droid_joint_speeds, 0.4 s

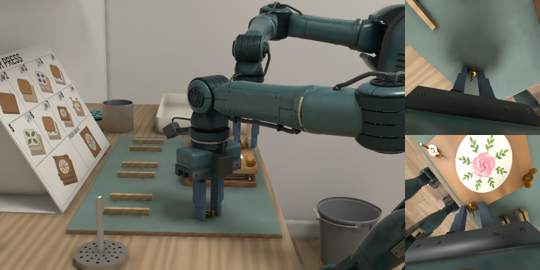R joints 97 25 -100 102 -85 81 4, 427 -57 68, 0 0 -100, 95 -30 -1, 28. L joints 81 42 -87 87 -96 87 -5, 513 224 21, -1 0 -100, -77 -64 0, 26. Torso joints 311. Base. Camera 530 1041 392, 0 -96 -27, -100 0 2

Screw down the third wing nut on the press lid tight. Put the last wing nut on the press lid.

[0.00, 0.00, 0.00, 0.00, 0.00, 0.00, 0.00, 0.98, 0.00, 0.00, 0.00, 0.00, 0.00, 0.00, 0.00, 1.00, 0.000, 0.000, 0.000, 0.000]
